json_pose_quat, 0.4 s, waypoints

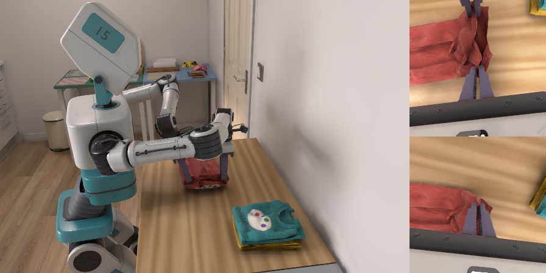R 478 -129 84, 0 0 -100, -16 -99 0, 7. L 338 -96 84, 27 -5 -96, -16 -99 0, 8. Base. Camera 49 -1171 795, 29 86 -43, 94 -33 -2
{"right": {"position": [0.478, -0.129, 0.084], "rotation": [0.000, 0.997, -0.079, -0.002], "gripper": 0.007}, "left": {"position": [0.338, -0.096, 0.084], "rotation": [0.013, 0.987, -0.081, 0.140], "gripper": 0.008}, "base": [0.000, 0.000, 0.000]}

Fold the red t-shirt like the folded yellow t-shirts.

{"right": {"position": [0.482, -0.097, 0.109], "rotation": [-0.001, 0.997, -0.078, 0.000], "gripper": 0.006}, "left": {"position": [0.343, -0.065, 0.110], "rotation": [0.009, 0.987, -0.077, 0.138]}}
